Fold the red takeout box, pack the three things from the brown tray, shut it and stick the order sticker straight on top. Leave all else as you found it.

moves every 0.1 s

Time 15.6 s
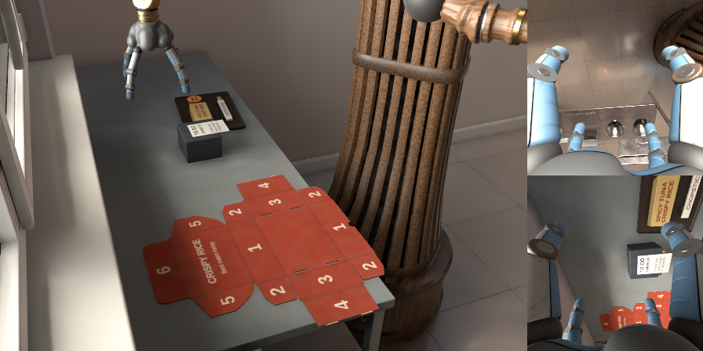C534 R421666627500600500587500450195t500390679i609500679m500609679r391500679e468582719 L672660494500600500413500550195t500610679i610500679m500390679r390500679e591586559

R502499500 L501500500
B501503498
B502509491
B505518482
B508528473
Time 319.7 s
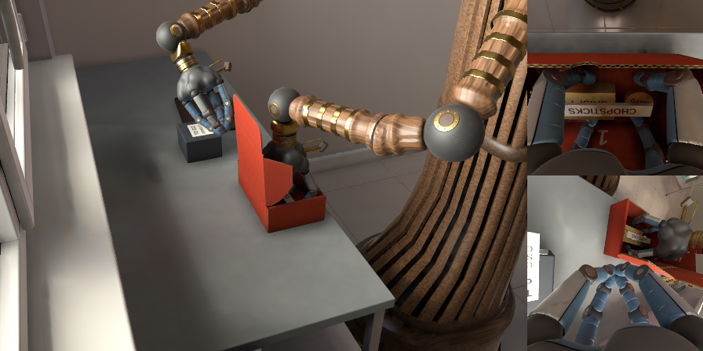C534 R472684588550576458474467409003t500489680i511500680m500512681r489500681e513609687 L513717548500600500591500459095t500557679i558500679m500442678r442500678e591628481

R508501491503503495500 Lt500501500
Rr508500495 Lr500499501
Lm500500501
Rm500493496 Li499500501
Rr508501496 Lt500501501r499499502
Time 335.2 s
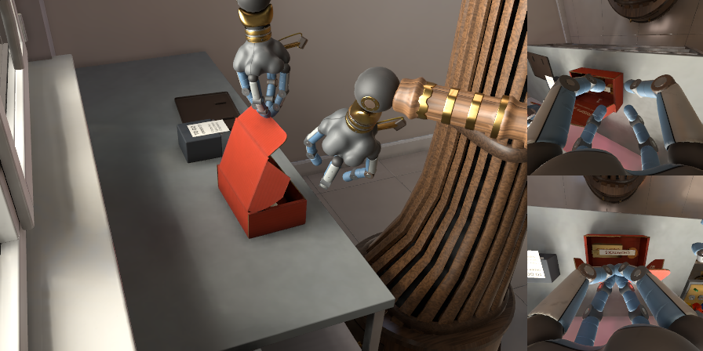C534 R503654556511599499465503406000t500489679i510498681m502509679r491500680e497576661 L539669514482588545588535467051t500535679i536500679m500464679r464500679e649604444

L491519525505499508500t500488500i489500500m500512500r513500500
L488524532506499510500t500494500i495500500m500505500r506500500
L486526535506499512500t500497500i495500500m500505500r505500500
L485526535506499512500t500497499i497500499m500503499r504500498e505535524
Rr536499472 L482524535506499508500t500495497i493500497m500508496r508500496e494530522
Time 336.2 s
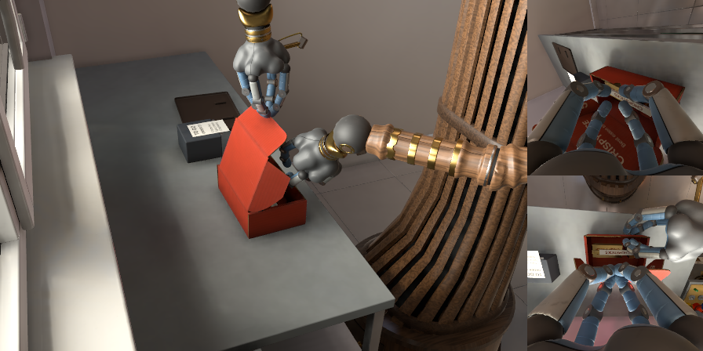C534 R503654556511599499465503407000t500489679i510499681m502509679r491501680e497576661 L520692549463570561576560477026t500523679i523500679m500477679r478500679e642634466

L491512515
L496516511
L498518510
L497518510
L497518509
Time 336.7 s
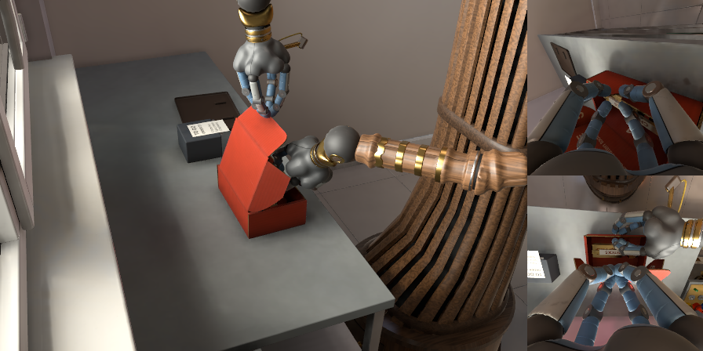C534 R503654556511599499465503407000t500489679i510499681m502509679r491501680e497576661 L517700555463569562576561479026t500523679i523500679m500477679r477500679e638639471

L498517509
R498501500 L502510506
R494501499 L506503504
R493501499500499500500 L509500503
R492502499 L510499504500501500500m502502499
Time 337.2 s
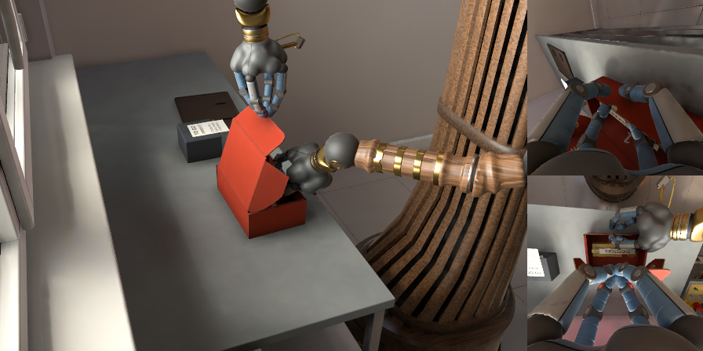C534 R501654555511599499465503406000t500489680i510498681m502509679r491501680e497576660 L518706558462569562576561479029t500523679i523500679m498474680r476499679e639641474

R492503499e500499497 L510499504
R492503499500499500500m498467474e500499497 L510500504500501500500m503505498
R492503499t500526482e500500495 L510500504m504506497r502502499
R492503499 L510499504500501500500m504507497
L507499503m504508496r503503498
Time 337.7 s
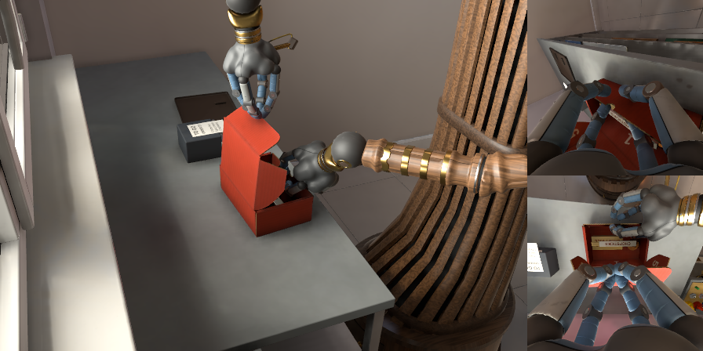C534 R497654554511599499466503406000t500489680i511497681m502508678r492500679e497575658 L522706560463568563576562478030t500523679i523500679m498473680r476499679e642641473

R498502501 Lm504508496
Lm504508496
Lm504508496
R500503502499499500500
R499510502499496501500 Lm504508497
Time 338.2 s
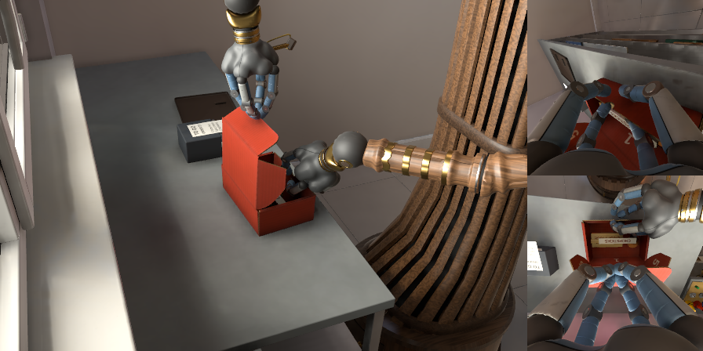C534 R496654554511599499467503406000t500489680i511497681m502508678r492500679e497575658 L522706560463568563576562478027t500523679i523500679m500476679r478501678e643641473

R498519501498493503500 Lr501500500
R498524501495494510500 Lr499499501
R498523501492498517500
R499521501490500521500e502507518
R498521501488500524500t500524484i463502472m498468476r533500475e503509517
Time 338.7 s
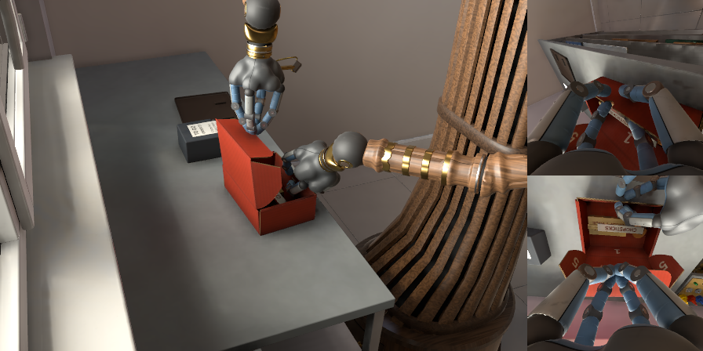C534 R494664553492599491474489404000t500490679i510498681m502509678r492500679e498579664 L522706560463568563576562478025t500523679i523500679m501479678r477501679e643641473

R498520500488499525500t500525483i462502471m498467475r534500474e502507513 Lm502504498
R498519500488499524500i462502470m498467474r535500473e504513508 Lm501503499
R498517499489500521500e506520507 Lm501502499
R499514500491500517500
R499509500494500511500i462502471 Lm501501499
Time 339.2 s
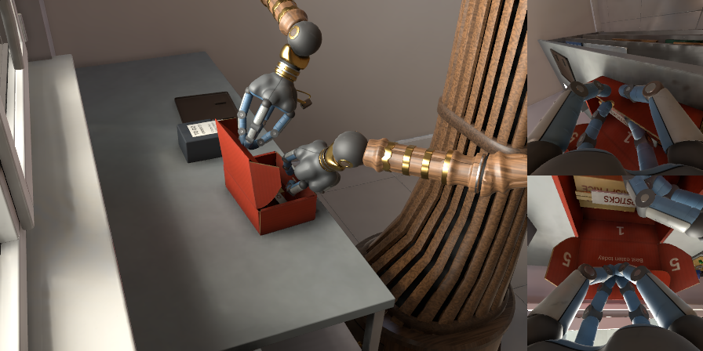C534 R491674552450581470487459410000t500490679i510498681m502509678r492501679e500587669 L523706560463568563576561478024t500523679i523500679m501479678r477501679e643641473

R500504500498500505500i463501471m497467474r534499473
Rt500519487i470501478m497475481r527499480 Lm501500500
Rt500513491i478500485m496483488r519498487 Lm501500500
Rt500507495i488500492m497492494r509498494
R502495503501501497500t500503498i494500496m497498498r504497498 L502494499
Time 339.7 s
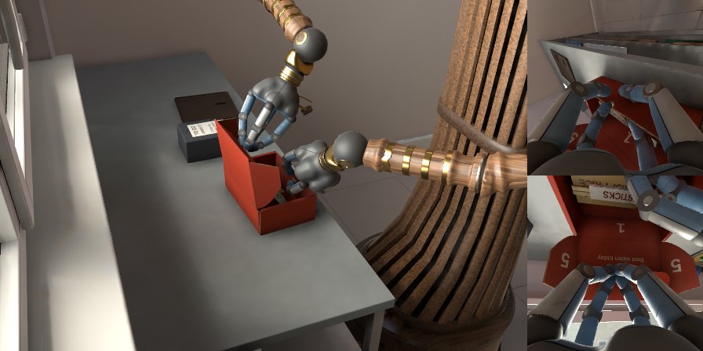C534 R491675552447579468489457411002t500489679i511498680m502510678r491500679e501589669 L523706560463568563576561478025t500523679i523500679m501478678r477501679e643641473

R508486506504501491500t500503498m498498498r504497497 L502484496499499500500m500500501
R511475507508501484500r504497497e495484501 L503476493499497500500
R511466506510501479500e500499501 L506473492500496500500m500499500
R505460506511501476500t500502498i496500497m499499499r502498498e503511500 L510474487500497500500
R495457508510502474500t500490500i508501500m499510501r490498501e500502496 L516476478498498499500
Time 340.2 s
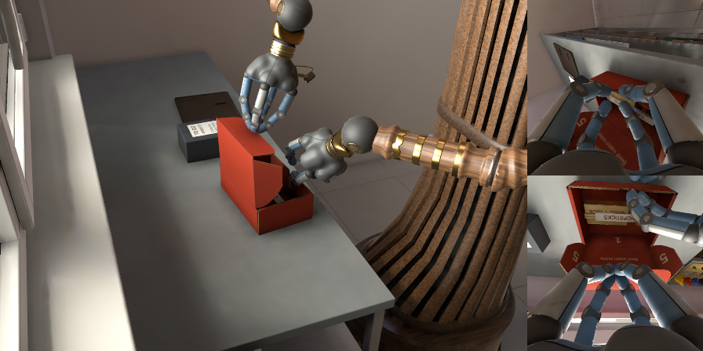C534 R496664555468593480478472407005t500487679i511498680m501511678r490500679e500587671 L524696556460569561577561481025t500523679i523500679m501478679r476500679e648638469

R485461514508504474500t500477500i525501502m499524501r477498500 L521479470496499498500m499499500
R475471524504506477500t500474500i528501501m499528501r471499501 L524480465496499497500
R467485531501508480500i521500499m500520500 L523479463495499497500t500505500i505500500m500495500r495500500
R464499533500509483500t500493499i510500498r488501500 L520477463494500495500t500511500i510500500m500489500r490500500
R467507530500509486500t500499500m500503500r496501500e504506512 L513474462494500492500t500515500i515500500m500485500r485500500
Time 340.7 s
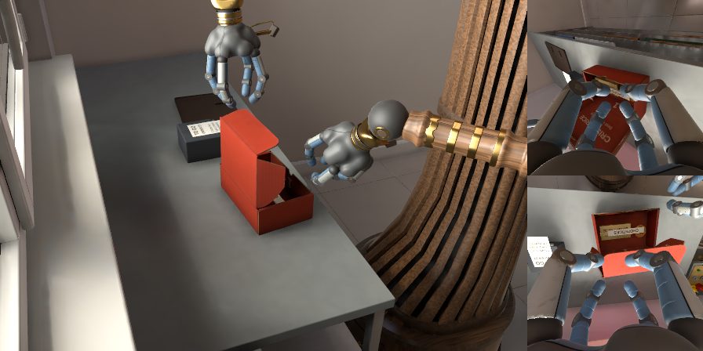C534 R483650568512599489459495409060t500460679i539499679m500539678r461498679e501586677 L537683535463576553581555478036t500528679i527500678m500473678r473500679e659625457

R474508523500508490500 L504470461494500489500
R483506515500505495500i500501500r500501500 L496468463493500487500t500505500
R494503506500502498500t500501500m500499500 L488466467492499486500e454457473
R500499502r501501500 L480463475491499488500e446456477
Ri499500500 L472462485489500492500e440458484
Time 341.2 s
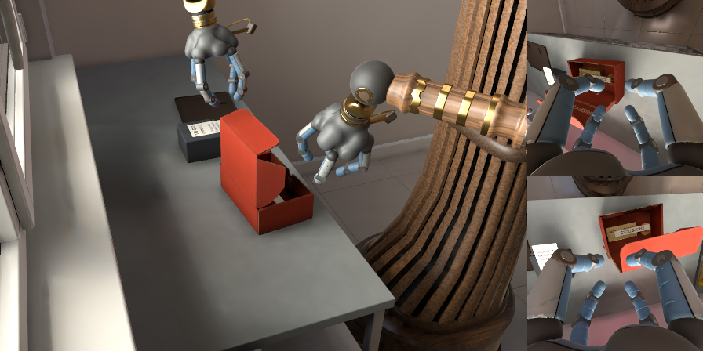C534 R475653575522597487451500413059t500461679i540500679m500539678r460500679e502588680 L534665515481589540591532473057t500539679i539500679m500461678r461500679e643603444

Rt500501500 L466464492488500494500
L462466497489500495500
L458475501491498493500
L455488507496494488500e429477516
L458499510499491487500e434485522
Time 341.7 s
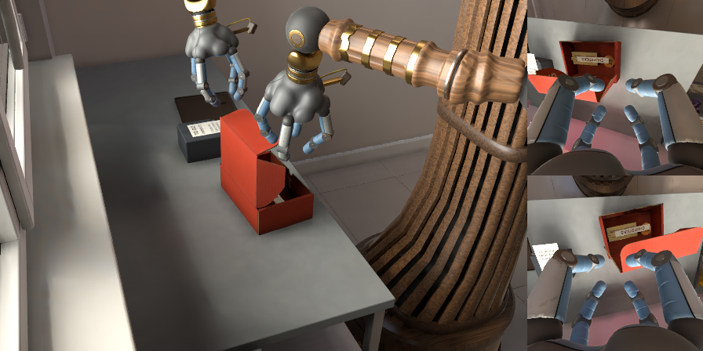C534 R475653575521597488451499413058t500462679i539500679m500539678r461500679e502588680 L515651513492597525595515471058t500539679i539500679m500461678r461500679e607585445

L466503510500492489500
L479504508500495493500
hold
L501499500500499501500
R502499500
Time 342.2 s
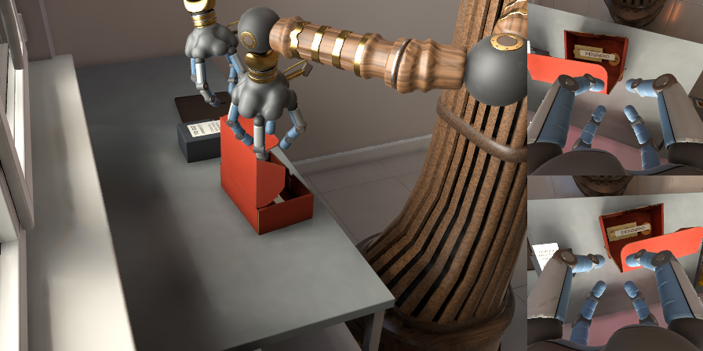C534 R475653575521597487451499413058t500462679i539500679m500539678r461500679e502588680 L502653516505597525598500481058t500539679i539500679m500461678r461500679e593583451

hold
hold
L500500501
R500500500 L500500501
hold
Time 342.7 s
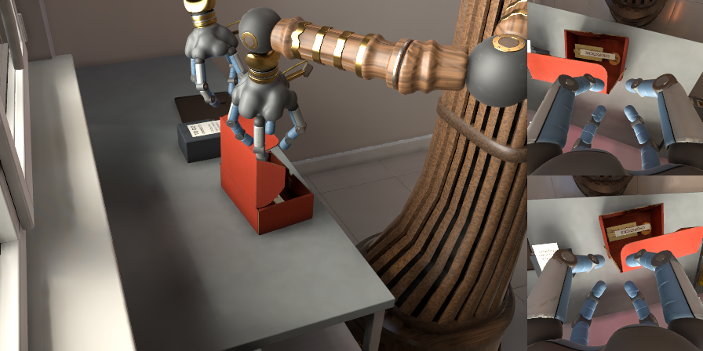C534 R475653575521597487451499413058t500462679i539500679m500539678r461500679e502588680 L502653516504597525598501481058t500539679i539500679m500461678r461500679e593583451

L501499500
hold
R501499501
R501500501 L501500501
R500506500500499499500 L501506503500499499500
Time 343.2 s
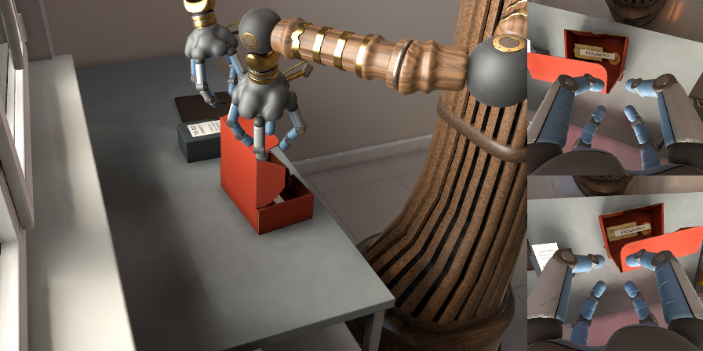C534 R475653575521597487451499413058t500462679i539500679m500539678r461500679e502588680 L502653516504597525598501481058t500539679i539500679m500461678r461500679e593583451

R499514499501498498500 L501514505501498498500
R499518498500498498500 L501518506501498498500
R500519499499499498500 L502518505502498499500
R503518502496500499500e505512502 L505518505503498502500e508514500
R506517504493501500500e509516513 L507518503505498506500e518518497
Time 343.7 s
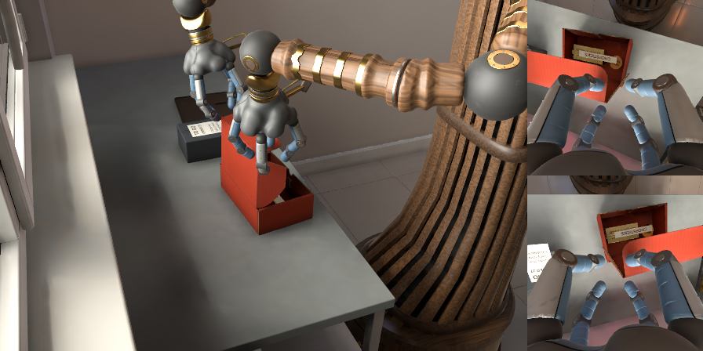C534 R474663574525596486453499412058t500462679i539500679m500539678r461500679e503593678 L503663518505596528599500485058t500539679i539500679m500461678r461500679e594589453

R508515506486502499500e517528526 L509515503509497511500
R508514506479503498500e527539535 L510513503514497515500
R507513506473504497500e537549537 L509512503518496519500
R506512504470504495500e545555531 L507512503522496522500
R505512501469504494500e547556518 L504512504523496522500e562558520
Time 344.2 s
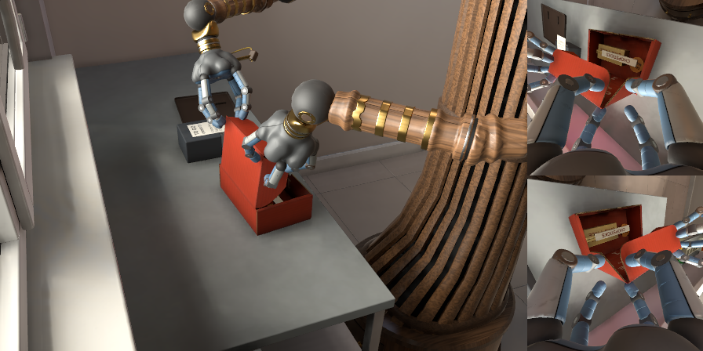C534 R478670575529577443447463424058t500462679i539500679m500539678r461500679e520616696 L506670521471577557593536498057t500538679i539500679m500461678r461500679e623613452

R505512499470504494500e546552506 L502511505523496521500e551553528
R504511498474503494500 L501510505520497517500
R504509498479502495500i499500500 L501508505516498514500
R503506498487501497500 L500505503510499509500
hold
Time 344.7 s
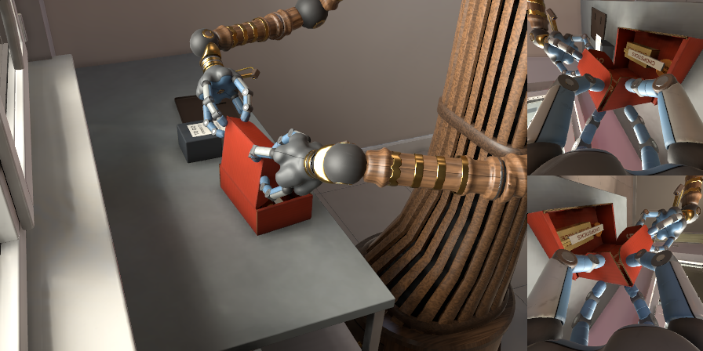C534 R480673573532548418440443444058t500462679i539500679m500539678r461500679e540636696 L505673524453548574581557515058t500538679i539500679m500461678r461500679e643636468

R501500500 L501500501
Rt500499501
hold
Ri498500499 Lt500501500i499500501
Lm500501501
L502498501
Ri498499500
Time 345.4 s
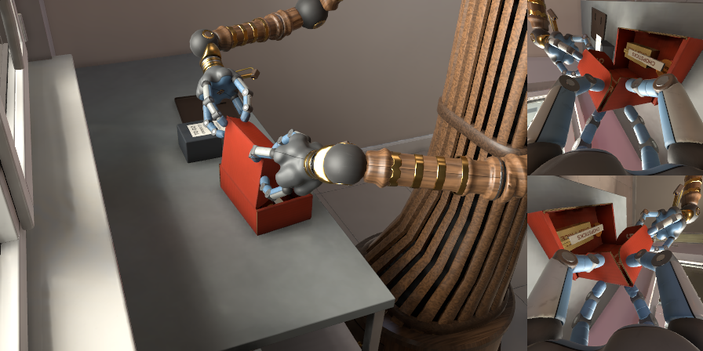C534 R480674573532548418440443444059t500461679i539500679m500539678r461500679e540637696 L505673524453548574581557515059t500539679i539500680m500461679r461500679e643636468

Rt500500499
hold
Ri498499499 Lt500499499i500500499m501501499
Rt500501500
R503501501499501502500 L503501502499500502500
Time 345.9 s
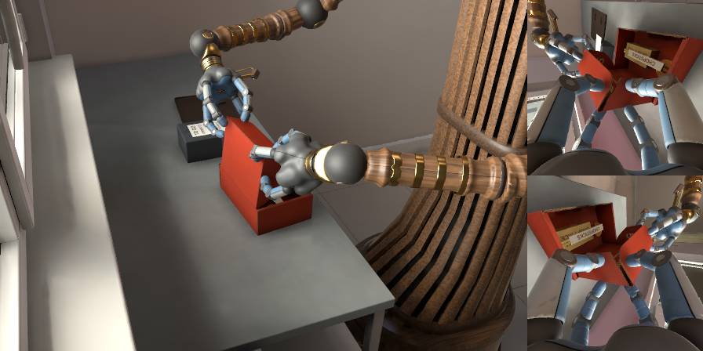C534 R480674573532548418440443444059t500461679i539500679m500539678r461500679e540637696 L506673524453548574581557515058t500539678i538500679m500461679r461500679e643636468

R509504504496500508500 L509504505496500508500
R515507508493500514500 L515507508493500514500e526515516
R519509510491500517500i497499500e541524509 L518508510491500518500t500500501e533517521
R520511510491500519500e545524505 L519510510490500519500e534517525
R520513510492500518500m500499500e546523501 L519512510491500517500
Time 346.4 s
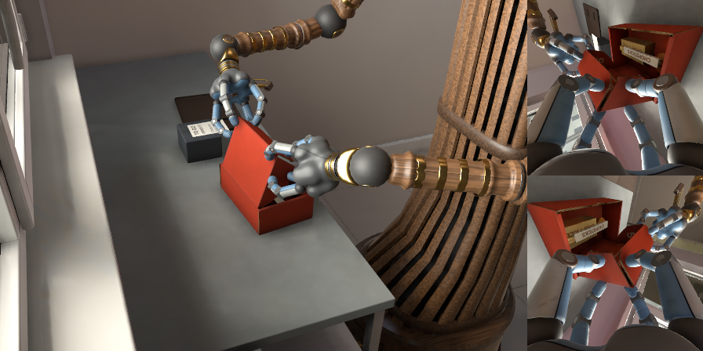C534 R487678577519543412458423453058t500462679i538500679m500540679r461500679e559647700 L513677527440543568563578506058t500539679i539500679m500461679r461500679e659644477

R518513509495501516500e543520499 L517513509490499513500e528507515
R516512508502503515500e536513504 L516512508486497506500e522487488
R514509507509505513500i499499499m501498500 L515508507484495500500e513473469
R511504506512507510500t500499500 L513504506485494496500e506478475
R509502505513507508500m501497500e502490522 L510501505487493495500e503496496
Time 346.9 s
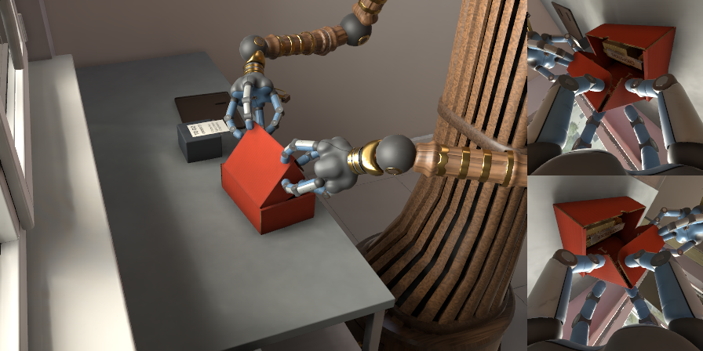C534 R494683581500552414476417450059t500462679i538500679m499540679r461500679e578654703 L521683531432552551555583489058t500539679i539500679m500461679r461500679e670638473

R508502505514507507500e490483528 L508501504487493494500
R508502506515507507500e484481527 L508501504485492492500
R509502505517509507500e480481521 L508501505483490490500
R510501504519511508500i499500500m502496499e482487509 L508501505482488489500e481520523
R509500504518511508500t500501500m502496498e491500494 L507501503483489490500e473512509
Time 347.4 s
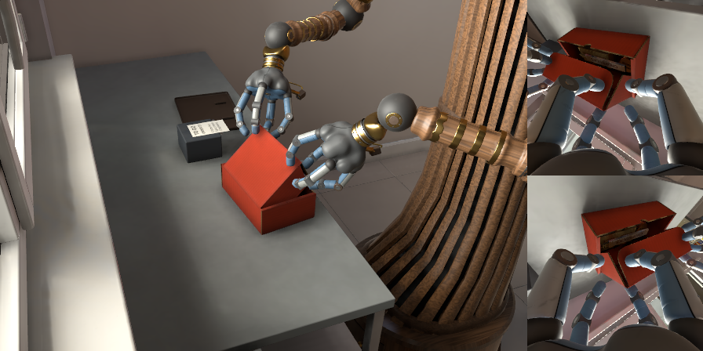C534 R498685584478574436477432430060t500461679i538499679m499540680r461500679e571645715 L525684532435573522570568478057t500538679i539500679m500462679r461500679e668646483

R507501503515510507500e498508485 L507501502485490491500e470506500
R504501501509506504500 L505501502490493494500e478503499
L502500501
hold
hold
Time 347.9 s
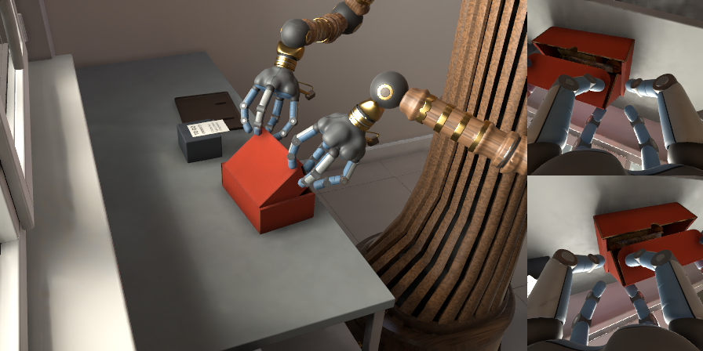C534 R500685585468580449474441424057t500462679i539499679m500538679r461500679e571647712 L527685532440580504577559476057t500538679i539500679m500462679r461500679e660648483

Ri498501500m501497499
hold
hold
Ri498502499 L501500500
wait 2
L503488498
L504477497t500503500i502500500m499497500r498500500
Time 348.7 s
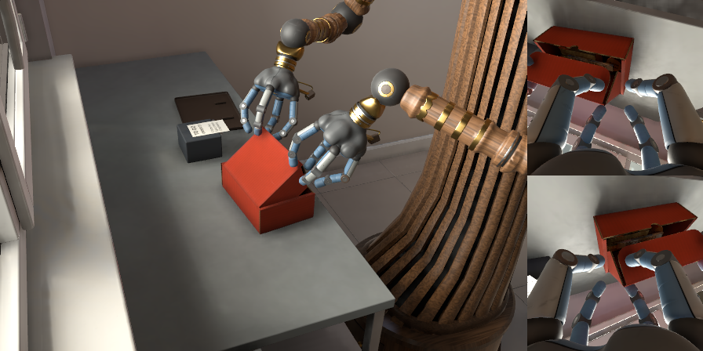C534 R500686585468580449474441424057t500462679i539500679m500539679r461500679e571647712 L527683532441580504577558476057t500538679i539500679m500462679r461500679e660647483

L494479496501501496500t500508500i508500500m500491500r492500500e481504503
L483487497501501492500t500513500i513500500m500486500r487500500e466514517
L477491498501501491500t500511500i512500500e458515519
L477492498501502491500i507500500e456508512
L478494497501502491500
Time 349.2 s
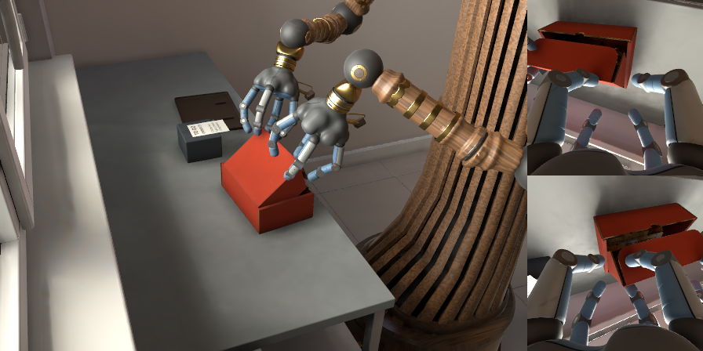C534 R499686585468580449474441424057t500462679i539500679m500538679r461500679e570647712 L518675530454588508585546474085t500553679i552500679m500448679r448500679e642652488

Ri499502500 L478496497501501491500
Rm501498500 L477497497501501492500e456483485
L476497497501501492500e456473474
R501499500 L473497497502501490500e449465471
Rm502498499 L468496497502502489500e444464480
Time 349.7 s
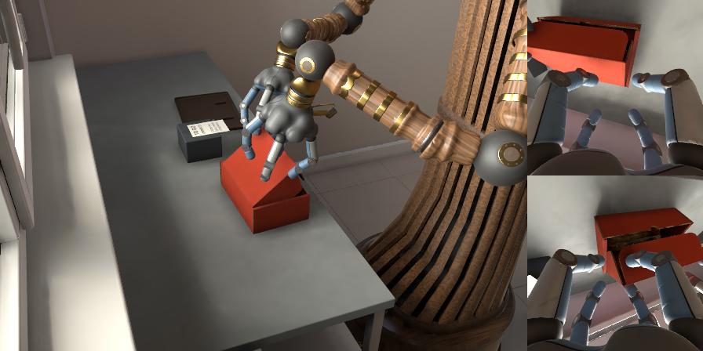C534 R500685585468580449474441423057t500462679i539501679m499538679r461500679e571647712 L506675528470595511591532473086t500553679i553500679m500447679r448500679e616640479

Ri498500500 L464496497502503488500
L462499502503502487500
L460503508503502487500
L461509516502502490500
L463515524501501494500
